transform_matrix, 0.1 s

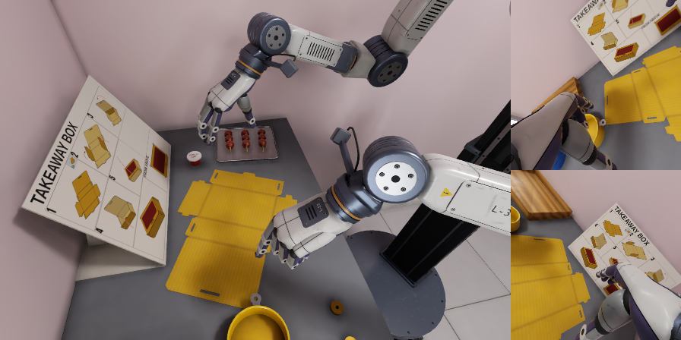R 524 -362 203, 0 0 -100, 100 0 0, 96, tips 15 -12 123, 21 106 124, 4 106 125, -13 107 122, -28 104 102. L 562 -67 161, 0 0 -100, -94 35 0, 72, tips 15 12 123, 15 -105 124, 6 -44 75, -10 -40 68, -21 -38 63. Base. Camera 742 92 593, -37 -59 -72, -85 52 1
right matrix: 0.000 1.000 0.000 0.524 1.000 0.000 0.000 -0.362 0.000 0.000 -1.000 0.203; gripper: 0.096; thumb: 0.015 -0.012 0.123; index: 0.021 0.106 0.124; middle: 0.004 0.106 0.125; ring: -0.013 0.107 0.122; little: -0.028 0.104 0.102
left matrix: -0.345 -0.938 -0.002 0.562 -0.938 0.345 -0.001 -0.067 0.002 0.001 -1.000 0.161; gripper: 0.072; thumb: 0.015 0.012 0.123; index: 0.015 -0.105 0.124; middle: 0.006 -0.044 0.075; ring: -0.010 -0.040 0.068; little: -0.021 -0.038 0.063
base: 0.000 0.000 0.000

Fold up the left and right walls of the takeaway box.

right middle: 0.004 0.103 0.125
left index: 0.015 -0.106 0.124; ring: -0.010 -0.040 0.066; little: -0.021 -0.038 0.061
